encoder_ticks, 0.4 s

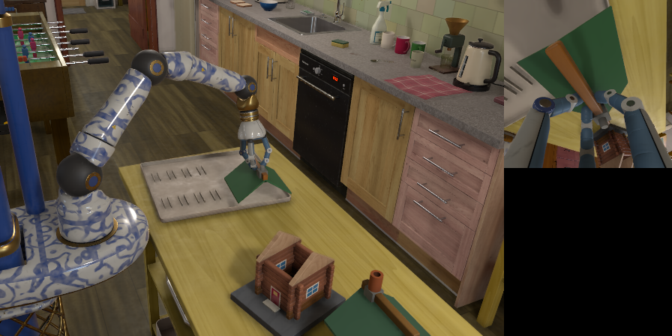R joints -30 42 -23 76 -1 65 77, 604 89 134, 6 -27 -96, 44 -85 27, 17, tips 0 -15 145, 17 10 147, -13 5 145. Torso joints 533. Base. Camera -30 -1207 900, 38 79 -47, 91 -41 4
1702,2529,1789,2908,2033,2785,2922,17,0,-15,145,17,10,147,-13,5,145,533,0,0,2048

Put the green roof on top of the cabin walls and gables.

1774,2411,1775,3018,2003,2753,2784,2,0,-13,144,8,5,142,-8,7,143,533,0,0,2048
